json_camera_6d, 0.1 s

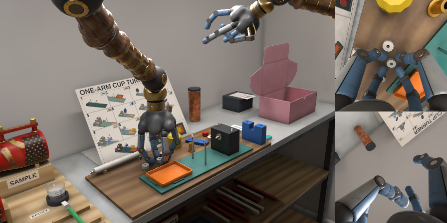R 202 -281 1197, -63 43 65, -51 -86 7, 18, tips 0 34 122, 71 16 184, 0 72 179, -77 0 179. L -28 161 1047, 5 95 32, 92 -17 35, 35, tips 0 27 179, 28 0 179, 0 -28 179, -28 0 179. Base. Camera 515, -5 -95 -32
{"right": {"position": [0.202, -0.281, 1.197], "rotation": [-0.580, 0.290, -0.761, -0.514, -0.855, 0.066], "gripper": 0.018, "thumb": [0.000, 0.034, 0.122], "index": [0.071, 0.016, 0.184], "middle": [0.000, 0.072, 0.179], "ring": [-0.077, 0.000, 0.179]}, "left": {"position": [-0.028, 0.161, 1.047], "rotation": [-0.386, -0.272, 0.882, 0.921, -0.168, 0.351], "gripper": 0.035, "thumb": [0.000, 0.027, 0.179], "index": [0.028, 0.000, 0.179], "middle": [0.000, -0.028, 0.179], "ring": [-0.028, 0.000, 0.179]}, "base": [0.000, 0.000, 0.000]}

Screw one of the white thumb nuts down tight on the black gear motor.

{"right": {"position": [0.202, -0.281, 1.197], "rotation": [-0.580, 0.289, -0.761, -0.514, -0.855, 0.067], "gripper": 0.018, "thumb": [0.000, 0.035, 0.121], "index": [0.071, 0.016, 0.184], "middle": [0.000, 0.072, 0.179], "ring": [-0.077, -0.001, 0.179]}, "left": {"position": [-0.028, 0.161, 1.047], "rotation": [-0.386, -0.273, 0.881, 0.921, -0.168, 0.351], "gripper": 0.034, "thumb": [0.000, 0.027, 0.179], "index": [0.027, 0.000, 0.179], "middle": [0.000, -0.027, 0.179], "ring": [-0.027, 0.000, 0.179]}, "base": [0.000, 0.000, 0.000]}
